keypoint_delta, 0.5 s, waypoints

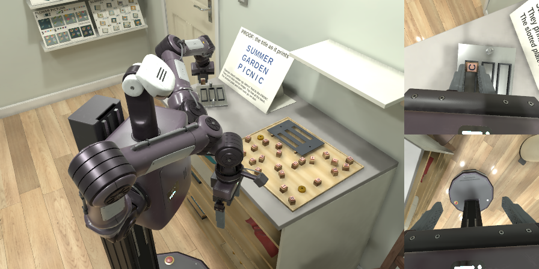R 39 774 662, 0 100 0, -39 0 -92, 110. L -35 922 1629, -2 91 41, 100 0 5, 23. Base. Camera 1004, -3 62 79, 100 4 0

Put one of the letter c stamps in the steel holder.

R500500500500500501500500501 L500536502492501497508501498 B500500500
